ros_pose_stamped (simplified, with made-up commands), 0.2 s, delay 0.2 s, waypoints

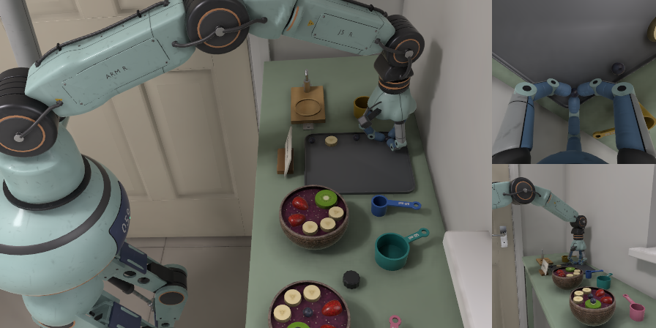R 656 96 866, 1 0 -100, -18 98 0, 12, tips 0 -14 133, 12 8 133, -12 7 133. Camera 389 -707 1641, -4 71 -70, 99 -5 -11
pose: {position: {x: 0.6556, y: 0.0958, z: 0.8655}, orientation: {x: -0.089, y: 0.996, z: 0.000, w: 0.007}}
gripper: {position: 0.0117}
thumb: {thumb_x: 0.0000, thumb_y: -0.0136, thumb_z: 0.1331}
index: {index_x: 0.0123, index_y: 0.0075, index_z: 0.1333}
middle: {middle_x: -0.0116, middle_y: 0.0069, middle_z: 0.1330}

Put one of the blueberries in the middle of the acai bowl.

pose: {position: {x: 0.6555, y: 0.0958, z: 0.8652}, orientation: {x: -0.089, y: 0.996, z: 0.000, w: 0.007}}
gripper: {position: 0.0000}
thumb: {thumb_x: 0.0000, thumb_y: -0.0126, thumb_z: 0.1311}
index: {index_x: 0.0093, index_y: 0.0055, index_z: 0.1303}
middle: {middle_x: -0.0096, middle_y: 0.0059, middle_z: 0.1310}
